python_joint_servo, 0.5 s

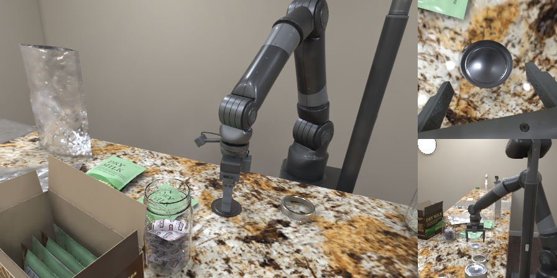R joints -50 18 19 110 -7 53 65, 257 459 43, 0 0 -100, 13 -99 0, 100. Camera 140 1046 453, 27 -88 -40, -95 -32 6
arm.servo_j([-0.872, 0.315, 0.327, 1.927, -0.129, 0.918, 1.130])
arm.gripper.move(0.100)

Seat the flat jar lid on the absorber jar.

arm.servo_j([-0.880, 0.363, 0.316, 1.951, -0.149, 0.852, 1.143])
arm.gripper.move(0.062)
